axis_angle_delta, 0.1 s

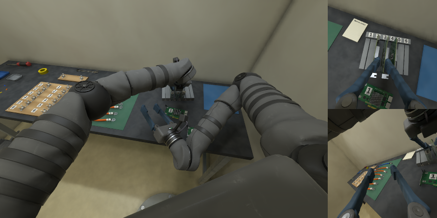R 460 -90 134, 97 23 1, 21 -88 -43, 51. L 606 -279 74, 52 -17 -84, -32 -95 -1, 14. Camera 93 -25 572, 61 -21 -77, -33 -94 0

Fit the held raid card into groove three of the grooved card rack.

right position: 0.0 0.0 0.0; rotation: 0.24 -0.86 -0.45 0.2
left position: 0.0 0.0 1.1
